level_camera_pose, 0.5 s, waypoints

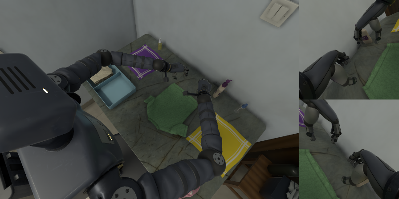R 313 780 464, 13 93 33, 29 -35 89, 53, tips 15 12 124, 21 81 126, 4 81 125, -13 81 122, -28 85 109. L 203 775 559, 35 93 9, -92 36 -18, 55, tips 15 -11 125, 21 -82 126, 4 -81 126, -12 -80 122, -27 -78 109. Base. Camera 876, -2 90 44, 100 2 0
R578695366513593533529465589053t500500500i500500500m500500500r500500500l500500500 L551694390535593509408536482055t500500500i500500500m500500500r500500500l500500500 B500500500

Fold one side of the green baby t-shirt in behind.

R581689355505598522509478597036t500509500i500491500m500492500r500491500l500489500 L538688373522597503403522499027t500487500i500515500m500514500r500513500l500508500
